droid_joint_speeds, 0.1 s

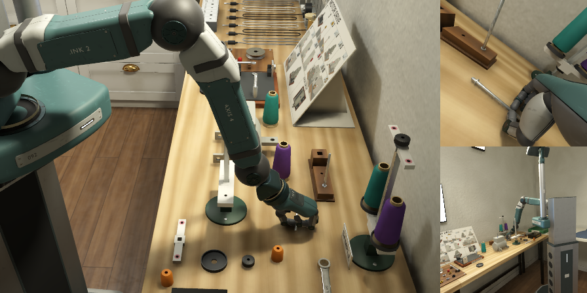R joints -37 70 92 -20 11, 524 373 -5, -5 10 -99, 88 47 0, 0, tips 18 35 106, 19 53 107, 6 43 73. Torso joints 762. Base. Camera 845 -401 848, -46 65 -60, 81 58 0

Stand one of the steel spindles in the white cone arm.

[0.00, -0.10, 0.06, 0.05, -0.13, 1.00, 0.000, 0.010, -0.003, 0.000, 0.000, 0.000, -0.005, 0.000, -0.014, 0.000, 0.000, 0.000, 0.00]
